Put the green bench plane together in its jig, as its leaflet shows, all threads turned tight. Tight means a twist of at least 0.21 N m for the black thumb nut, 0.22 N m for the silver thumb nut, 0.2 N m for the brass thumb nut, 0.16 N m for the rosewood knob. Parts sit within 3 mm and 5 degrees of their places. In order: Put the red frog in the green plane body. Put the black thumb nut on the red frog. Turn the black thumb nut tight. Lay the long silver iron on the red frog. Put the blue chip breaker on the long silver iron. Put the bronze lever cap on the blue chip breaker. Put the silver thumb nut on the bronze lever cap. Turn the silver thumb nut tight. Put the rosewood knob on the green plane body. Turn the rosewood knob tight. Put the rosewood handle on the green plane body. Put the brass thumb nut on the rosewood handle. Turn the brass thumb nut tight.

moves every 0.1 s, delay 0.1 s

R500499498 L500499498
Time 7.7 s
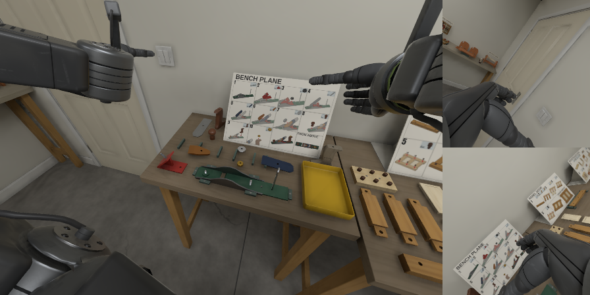C543 R549533324457540581590528533080t513490603i518589604m503590605r489590602l476588586e603508233 L446529363526519595596501474081t513510603i518411604m503410605r489410602l476412586e406500268

hold
Li501500500r500509501l500502501
Lm501500500r500536496l502520506
Li502500500m502500500r502553473l505545497
Lr502543457l506551473
Lr502519463l503531461
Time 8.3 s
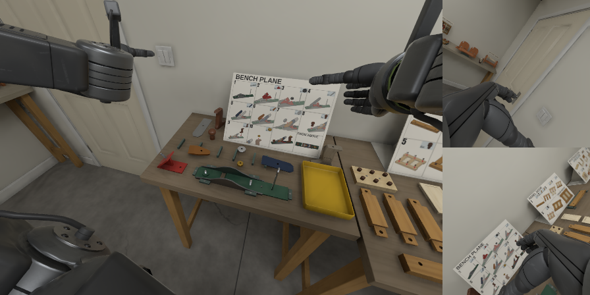C543 R549533324457540581590528533080t513490603i518589604m503590605r489590602l476588586e603508233 L446529363526519595596501474081t513510603i519411604m505410605r490458587l480447589e406500268

Ll501510471
Ll501500489
Lr500500496l501500495
L500500499r500499497l500499497
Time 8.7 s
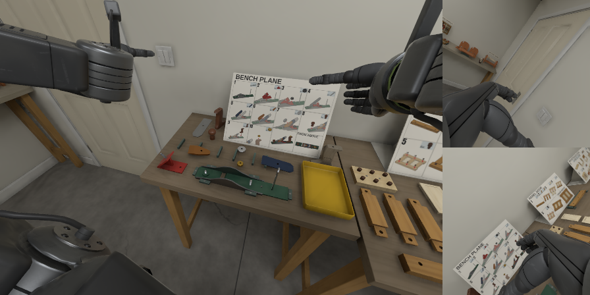C543 R549533324457540581590528533080t513490603i518589604m503590605r489590602l476588586e603508233 L446529363526519595596501474081t513511603i520411604m505411605r491467559l482468553e406500268

L498502499499500498500
L496506498496499495500r500500499l500500499
R500500499 L492512498493498491500e496503497
L490518497490497487500e494504495
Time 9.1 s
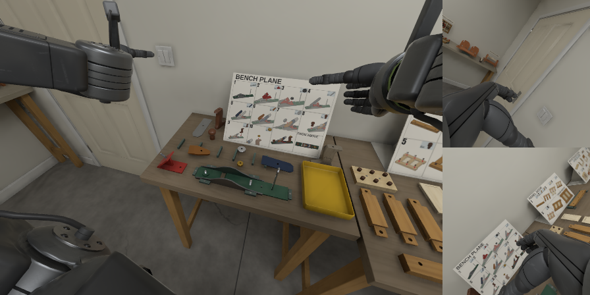C543 R549533324457540581590528533080t513490603i518589604m503590605r489590602l476588586e603508233 L445531363526520594597498474081t513511603i520411604m505411605r491466556l482467550e405501268

L488523495487497482500e492506493
L489527493484497477500e489509491
L490531491482497471500e487511490
L495533489481497465500e485514489
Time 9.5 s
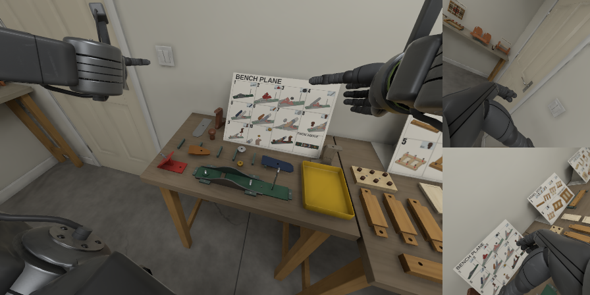C543 R549533324457540581590528533080t513490603i518589604m503590605r489590602l476588586e603508233 L441539362528528592594473479081t513511603i520411604m505411605r492467556l482467550e401503265

L501533487480497460500e484516489
L508529486481498454500e483519488
L515523485481497448500e481521488
L521513486483497442500e481524488
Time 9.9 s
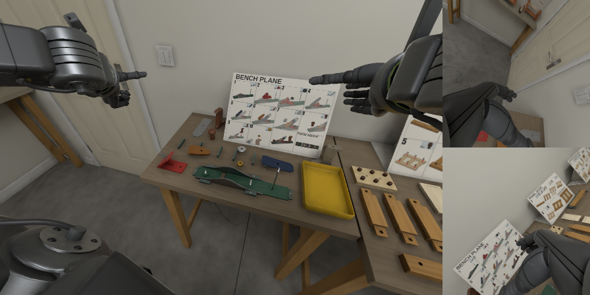C543 R549533324457540581590528533080t513490603i518589604m503590605r489590602l476588586e603508233 L442550358540531586571430493081t513511603i520411604m505411605r492467556l482467550e396509261

L525501489485496437500e480526489
L526487493488494432500e480530490
L522473499489491429500e480532492
L513462505491488426500e481535494
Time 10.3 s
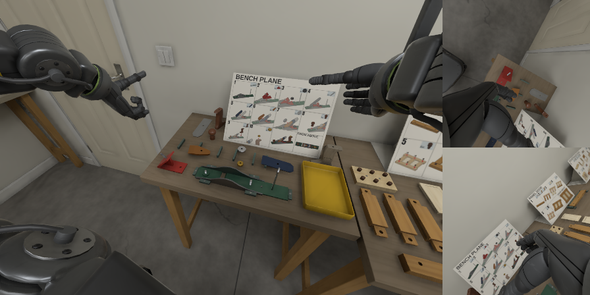C543 R549533324457540581590528533080t513490603i518589604m503590605r489590602l476588586e603508233 L451550355551510585504401509081t513511603i520411604m505411605r492467556l482467550e389518257

L499453512491485424500e482536495
L483451519491481422500e483538497
L466454525489477422500e484540499
L452465529486473424500e487538502
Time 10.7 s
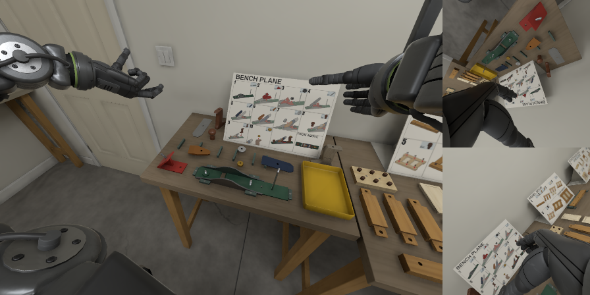C543 R549533324457540581590528533080t513490603i518589604m503590605r489590602l476588586e603508234 L447532361523480595417445509081t513511603i520411604m505410605r492467556l482467550e384530256

L441480531482472426500
L435499530477471429500e491537506
L437519528472472433500e492537508
L444539524467474437500e494534509
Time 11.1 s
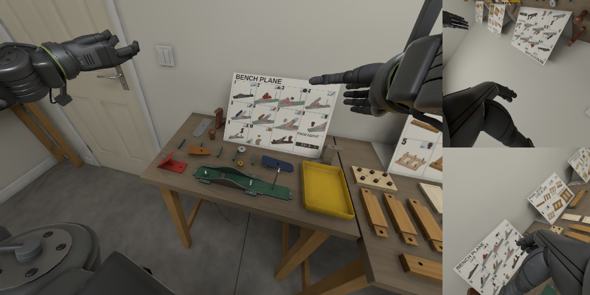C543 R549533324457540581590528533080t513490603i518589604m503590605r489590602l476588586e603508233 L425530372481503598405525481081t513511603i520411604m505411605r492467556l482467550e381542257

L457555518462477441500e496532512
L473565511459482445500e497530512
L489570504456486450500e499527516
L503572497455491455500e500523517
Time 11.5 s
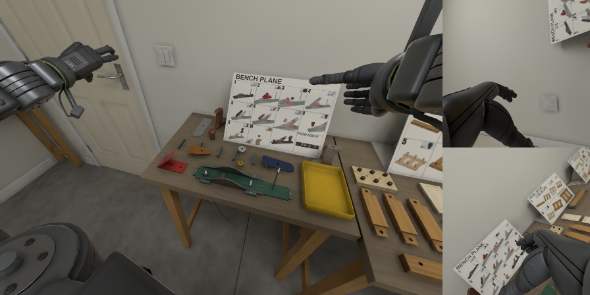C543 R549533324457540581590528533080t513490603i518589604m503590605r489590602l476588586e604508233 L413552376481559578444559442081t513511603i520411604m505410605r492467556l482467550e380553261

L513571493455496460500e501518519
L519567490456499464500e503515521
L522561489458501468500e503511521
L523552487461503472500e504509522
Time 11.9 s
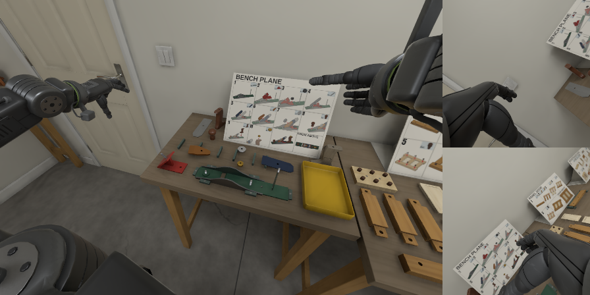C543 R549533324457541581590528533080t513490603i518589604m503590605r489590602l476588586e604508233 L418574374509589544468544416081t513511603i520411604m505411605r492467556l482467550e380558267

L522543486465504475500e504507520
L522533486470504477500
L519524486474504480500
L517517488478504483500
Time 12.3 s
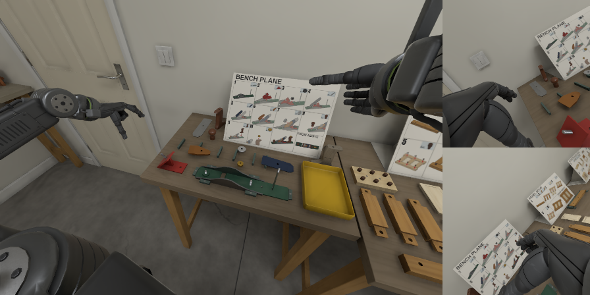C543 R549533324457541581590528533080t513490603i518589604m503590605r489590602l476588586e604508233 L427589368538592506474517405081t513511603i520411604m505411605r492467556l482467550e381560273

L514511490483503486500
L512507492487502489500
L508504494491502492500
L505502495495501495500
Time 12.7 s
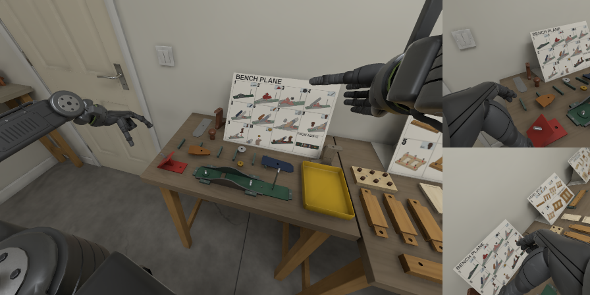C543 R549533324457540581590528533080t513490603i518589604m503590605r489590602l476588586e604508233 L432593365552584487472502404081t513511603i520411604m505411605r492467556l482467550e382560277

hold
L501499498499500499500
hold
hold
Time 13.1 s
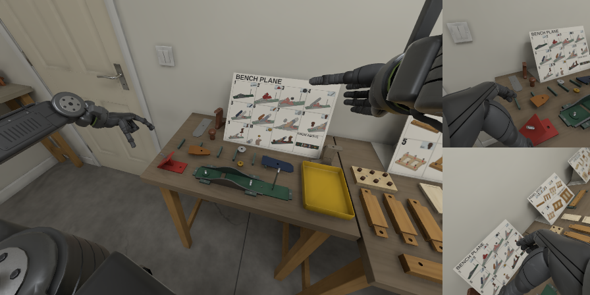C543 R549533324457540581590528533080t513490603i518589604m503590605r489590602l476588586e604508233 L433593364555582484471500404081t513511603i520411604m505411605r492467556l482467550e382560277

hold
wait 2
L501498497
hold
hold
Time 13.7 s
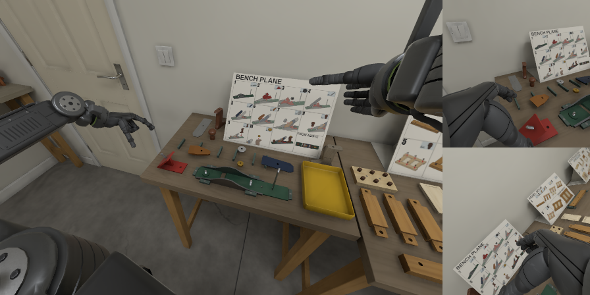C543 R549533324457540581590528533080t513490603i518589604m503590605r489590602l476588586e604508233 L433593364555582483471500404081t513511603i520411604m505411605r492467556l482467550e382560277

hold
R502484497500500499500 L497506505t500499500i500503501m500501500
R506468494500498497500 L495514510t500494501i500508501m500507500
R520454485498494490500 L498527513t500491501i500507501m500511500
R535453475495489481500 L505536511501500501500t500492501i500505500m500505500
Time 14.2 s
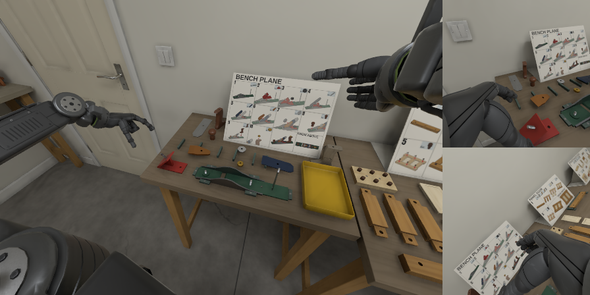C543 R551525323457543580590525535080t513490603i518589604m503590605r489590602l476588586e604507230 L432597367555582483471500404075t513505604i520418606m505417605r492467556l482467550e383560279

R551469464494486474500 L510535505t500496500
R561491457493484471500e530526445 L512527500t500489501i500505501m500504500r500500499l500500499
R565514454493484471500e532538443 L508515498t500499500i500502500m500502500r500499500l501500500
R563529454493485471500 Lt500491500i500504500m500504500r500500499
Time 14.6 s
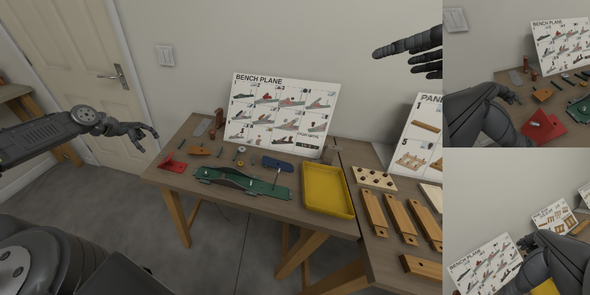C543 R567519312460559570588503547080t513490603i518589604m503590605r489590602l476588586e614514212 L434607368555582483471500404063t513497605i520422606m505421605r492467555l482467550e384560282

R560538456493485473500 Lt500504499i500499499m500501500r500500501l500500501
R557543458493486474500 L500500499m500500499
R556547460493487475500 Li500498500m500499500
R555550461493487475500
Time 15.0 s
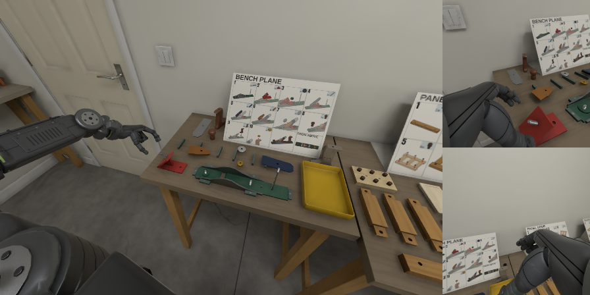C543 R590534296471576558574479564080t513490603i518589604m503590605r489590602l476588586e622533194 L435608368555582484471500404065t513499604i520422605m505422605r492466556l482467550e384560283

R553552461493488476500
R552553461494488477500
R551555462494488477500
R549557463494488477500e479558457
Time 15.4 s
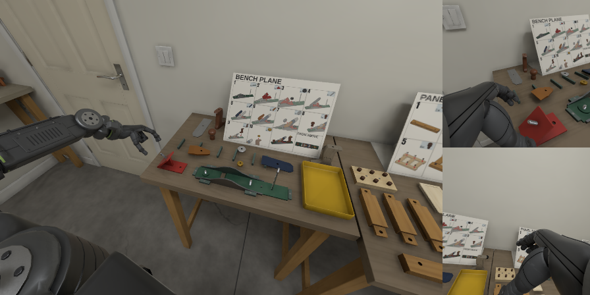C543 R606550285484584551559467574080t513490603i518589604m503590605r489590602l476588586e620555178 L435608368555582484471500404066t513500604i520421605m505421605r492466556l482467550e384560283

R548559464494488477500
R546559466494488478500
R541557469494489479500
R535553473495491481500e475528476
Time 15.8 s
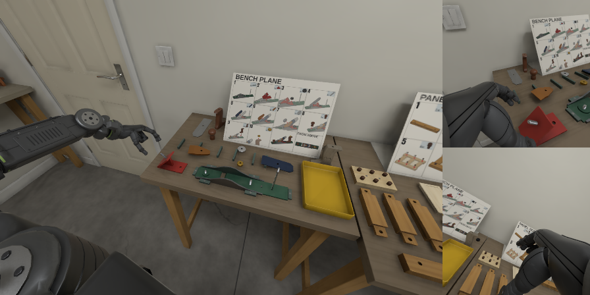C543 R625572273501590544535458584080t513490603i518589604m503590605r489590602l476588586e611571165 L435608369555582484471500404066t513500604i520421605m505421605r492466556l482467550e384560283

R526545479496493486500
R518536486497496491500e487505487
R510523492498498495500e493496491
R504511496
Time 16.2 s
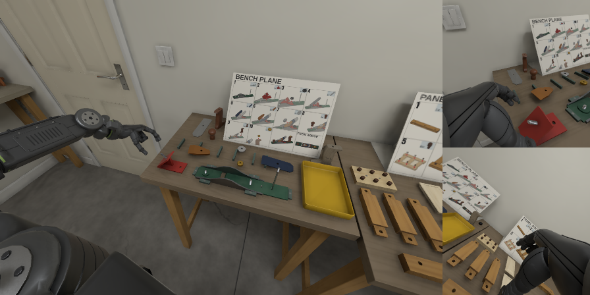C543 R632584268510590541525457587080t513490603i518589604m503590605r489590602l476588586e606575159 L435608369554582484471500404066t513500604i520421605m505421605r492466556l482467550e384560283

L500500499
hold
hold
hold
L500499499
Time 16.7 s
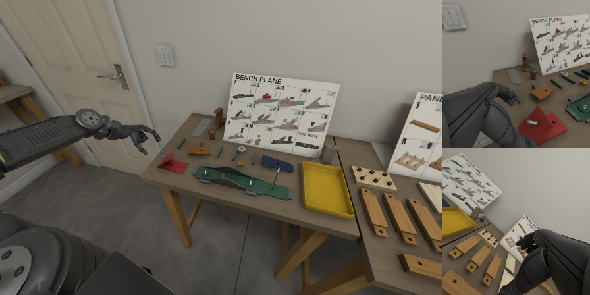C543 R633586267511591541524458587080t513490603i518589604m503590605r489590602l476588586e606574159 L435608368554582484471500404066t513500604i520421605m505421605r492466556l482467550e384560283

R500499499
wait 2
L507505499
L514511499
L521519499500501499500
L524523498
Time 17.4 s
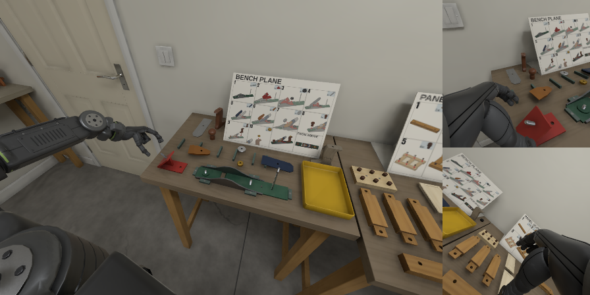C543 R633586267511591541524458587080t513490603i518589604m503590605r489590602l476588586e606574159 L438611368555582484471500404066t513500604i520421605m505421605r492466556l482467550e384560285

L522524497
L519523495
L514519495
L511515495
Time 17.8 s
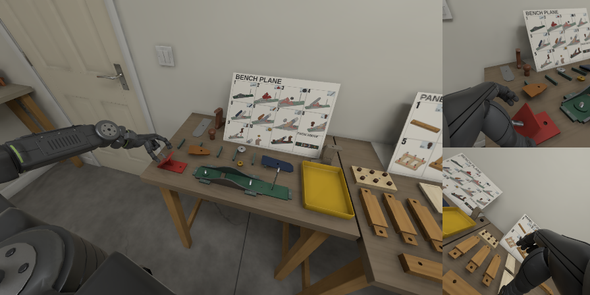C543 R633586267511591541524458587080t513490603i518589604m503590605r489590602l476588586e606574159 L445619367555582483470500404066t513500604i520421605m505421605r492466556l482467550e386560288

hold
hold
L500501499
L500500499
